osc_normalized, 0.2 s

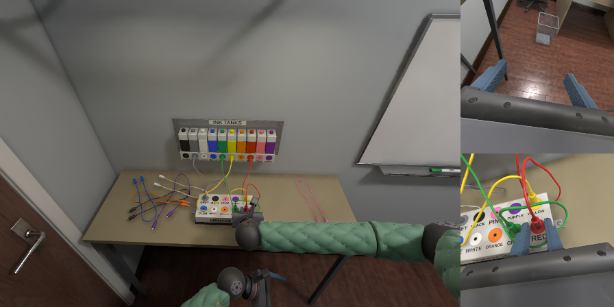R 671 -39 923, 83 0 -56, 0 -100 0, 26. L 403 -169 812, 0 -87 -50, -100 0 0, 99. Base. Camera 145 2 1672, 76 3 -65, 4 -100 0

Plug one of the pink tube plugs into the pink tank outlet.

[-0.062, -0.012, 0.104, 0.002, 0.016, 0.001, 0.54, 0.000, 0.000, 0.000, 0.000, 0.000, 0.000, -0.81, 0.000, 0.000, 0.000]
